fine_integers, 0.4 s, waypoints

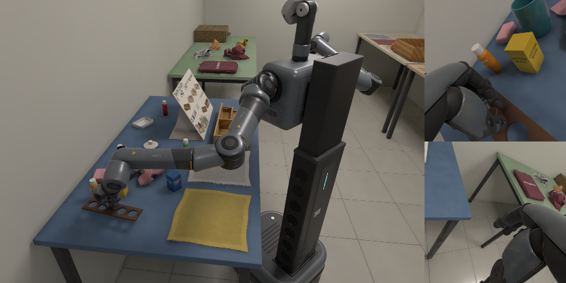R 372 -479 265, 0 0 -100, 100 0 0, 96, tips 17 -13 122, 29 106 123, 6 107 125, -18 107 121. L 213 778 63, 0 0 -100, -97 -23 0, 8, tips 17 -35 123, 25 -58 124, 6 -61 124, -13 -42 57. Base. Camera -599 968 789, 66 -54 -52, -63 -78 -1
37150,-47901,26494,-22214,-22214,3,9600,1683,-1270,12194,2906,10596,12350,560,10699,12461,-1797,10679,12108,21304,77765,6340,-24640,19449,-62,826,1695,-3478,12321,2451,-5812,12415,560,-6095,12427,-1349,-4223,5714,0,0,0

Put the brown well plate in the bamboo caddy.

37168,-47934,26473,-22212,-22214,-1,9600,1682,-1267,12195,2905,10593,12351,560,10697,12462,-1797,10676,12109,22616,75546,15238,-22864,21474,-224,0,1885,-5214,11696,2358,-5099,12166,560,-5225,12068,-1325,-4144,5754,27,1,-2
